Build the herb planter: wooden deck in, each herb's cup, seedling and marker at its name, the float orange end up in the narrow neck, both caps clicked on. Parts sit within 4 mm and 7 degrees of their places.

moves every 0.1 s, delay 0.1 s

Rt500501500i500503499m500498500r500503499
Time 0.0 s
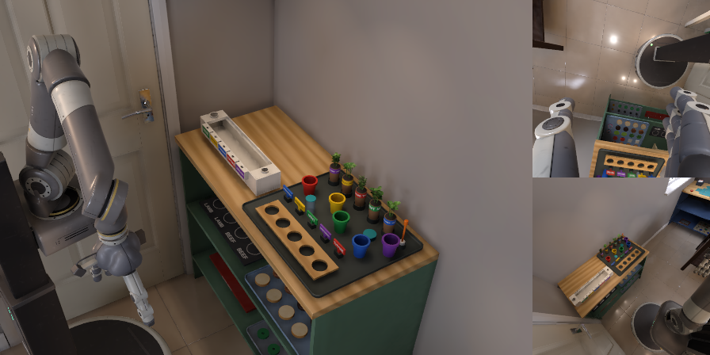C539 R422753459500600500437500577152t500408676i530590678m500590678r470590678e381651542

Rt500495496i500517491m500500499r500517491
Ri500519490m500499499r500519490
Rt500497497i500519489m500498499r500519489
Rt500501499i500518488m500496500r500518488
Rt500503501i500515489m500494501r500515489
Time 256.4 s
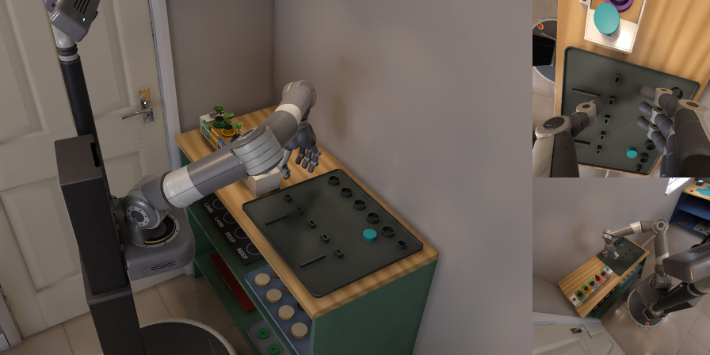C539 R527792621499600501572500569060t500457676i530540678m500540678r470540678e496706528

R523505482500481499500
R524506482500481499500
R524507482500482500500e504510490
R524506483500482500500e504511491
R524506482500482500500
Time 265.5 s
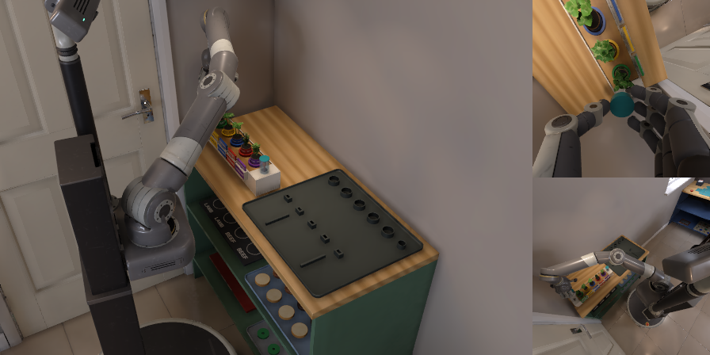C539 R453775726498600508400499497038t500469676i530524677m500531679r470523677e462720623

R485530518497500500500t500510498m500489498r500498500
R492534510497500500500
R498535504497500500500m500488497
R500533501497500500500t500506498i500501500m500489497r500501500e502521506
R500529500498500501500t500503499i500502500m500490497e505518505
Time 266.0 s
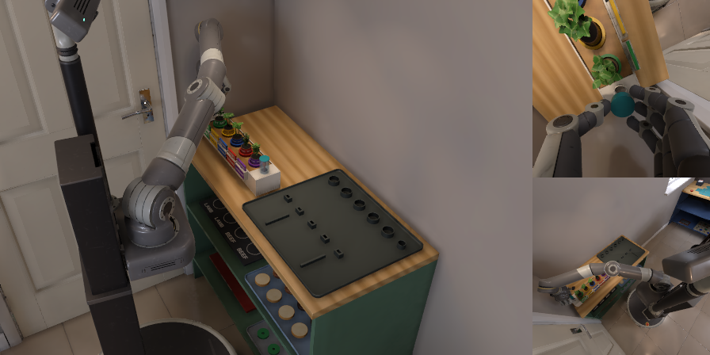C539 R449793731498600501400498497038t500471676i530522677m500532679r470521677e454732632

R501523500498500501500t500502500m500491498r500503501
R501512500i500502501m500492499
R499504500t500505499i500501500m500491498r500501500
Rt500506498
Rt500505498m500492498
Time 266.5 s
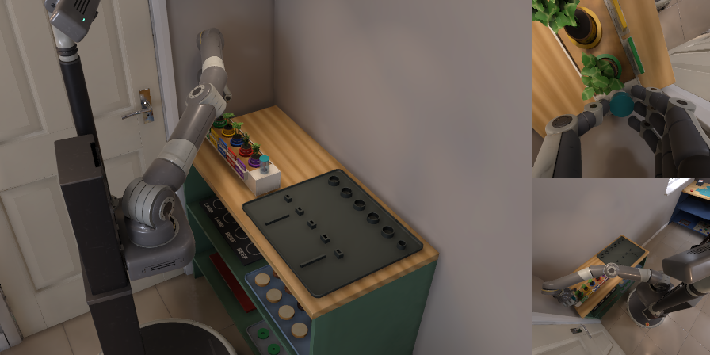C539 R449799731497600500400497497038t500469676i530524677m500531679r470524677e454736633

Rm500493498
Rt500506498i500499500m500491498
Rt500509498i500498500m500490498r500498500
Rt500510497m500489497
hold
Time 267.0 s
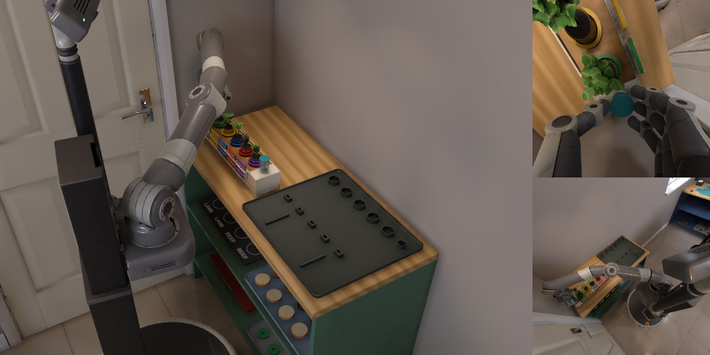C539 R449799731497600500400497497038t500470676i530523677m500531679r470523677e454736633

Rt500508498m500490497
Rt500506499r500501500
R502504500501500501500t500505499i500501500m500490498
R502508500502500502500t500504499m500491498
R502511500502500502500r500501500
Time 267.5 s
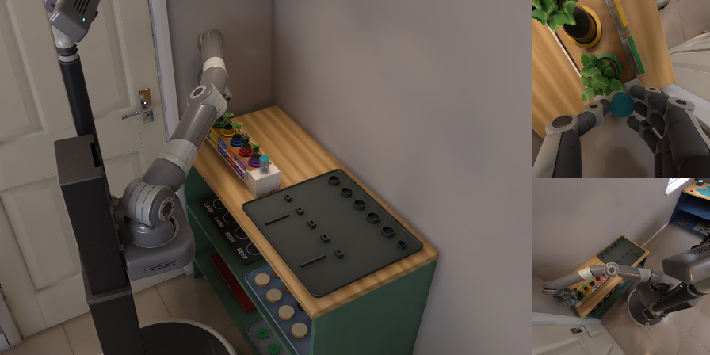C539 R449801731496600501400496497038t500470676i530523677m500532679r470523677e457736632

R501510500i500501500
R500506500t500505499m500490498
Rt500506499
Rt500507498i500499500m500489497r500499500
hold
Rt500505499m500492498
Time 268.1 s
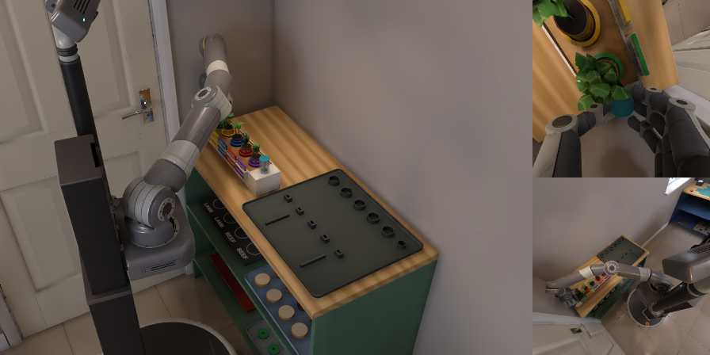C539 R449804731495600502400495497038t500470676i530523677m500531679r470523677e459737631

Rt500502500i500501500m500497500r500501500
Rt500499500m500501500
Rt500498500i500503500m500502500r500503500
Rt500496500i500504500m500503500r500504500
Rt500495500i500505500m500504500r500505500
Rt500495500i500508501r500508501
Ri500507501m500500499r500507501
Rr500506500
Ri500503500r500503500
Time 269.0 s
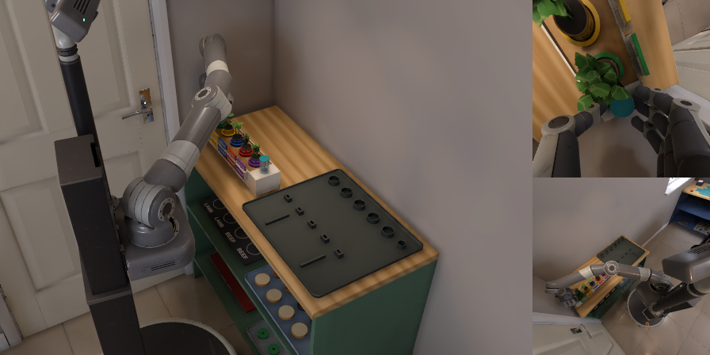C539 R449804731495600502400495497049t500463676i530532678m500536678r470532678e459737631

R500499500
R499495500499500499500
R498491500499500497500
R498490499499500496500
R499491499499500497500
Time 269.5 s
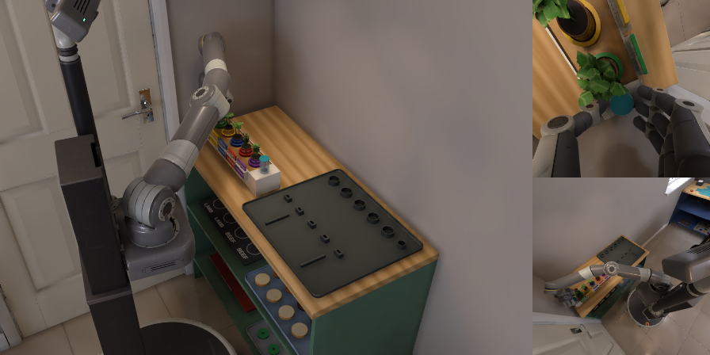C539 R449802732498600501400498497048t500463676i530534678m500535678r470534678e456735632

R499495500
hold
hold
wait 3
Rt500506499i500495500m500495500r500496500
hold
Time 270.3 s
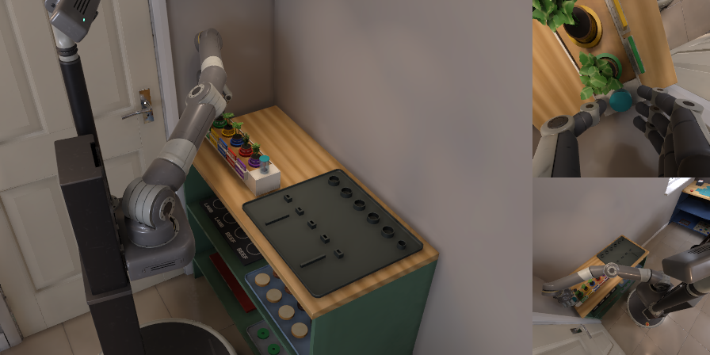C539 R448800732500600500400500497048t500463676i530534678m500535678r470534678e454735633

Rt500506500i500495500m500495500r500496500
Rt500505500i500495500m500495500r500496500
Rt500504500i500495500m500495500r500496500
Rt500505500i500495500m500495500r500496500
Rt500505500i500495500m500495500r500496500
